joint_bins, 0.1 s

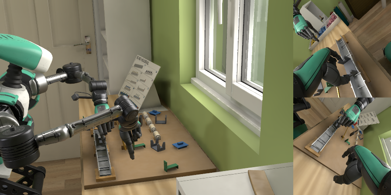R joints 126 75 -100 100 126 -73 -70, 521 -280 140, 16 0 -99, 1 100 0, 44, tips 15 6 125, 15 87 125, 6 44 74, -10 40 66, -21 39 60. L joints 111 41 -91 117 99 -53 -17, 441 -27 93, 7 0 -100, -1 100 0, 34, tips 15 -12 124, 15 -77 125, 6 -45 63, -10 -43 56, -22 -42 51. Torso joints 119. Base. Camera 377 -1413 686, 17 94 -30, 98 -19 -4

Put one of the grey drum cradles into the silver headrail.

128 128 128 128 128 128 128 117 128 128 128 128 128 128 128 128 128 128 128 128 128 128 128 128 126 128 126 129 127 127 49 128 128 128 128 128 128 128 128 128 128 128 128 128 128 128 128 128 128 128
